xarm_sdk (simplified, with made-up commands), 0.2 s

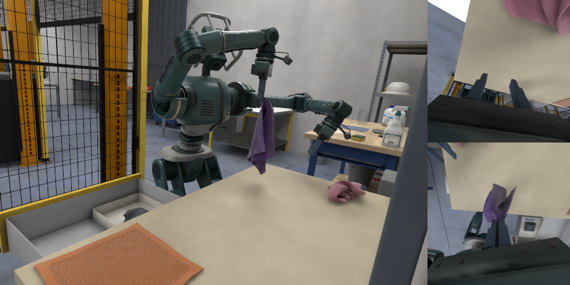R 373 -10 513, 1 0 -100, 50 -86 0, 3. L 483 235 295, -31 -31 -90, 50 -85 12, 49. Base. Camera 1024 -820 568, -72 65 -24, 66 75 8
right.set_servo_cartesian([373.2, -9.8, 512.7, 179.9, -0.3, 30.2])
right.set_gripper_position(23)
left.set_servo_cartesian([483.1, 235.3, 295.1, 172.2, 24.7, 27.3])
left.set_gripper_position(379)
base.move(0.0, 0.0, 0.0)

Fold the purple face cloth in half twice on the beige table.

right.set_servo_cartesian([365.9, 10.0, 510.5, 180.1, -0.4, 32.7])
right.set_gripper_position(0)
left.set_servo_cartesian([483.4, 235.9, 296.7, 171.7, 29.4, 29.5])
base.move(0.2, -0.1, 0.0)
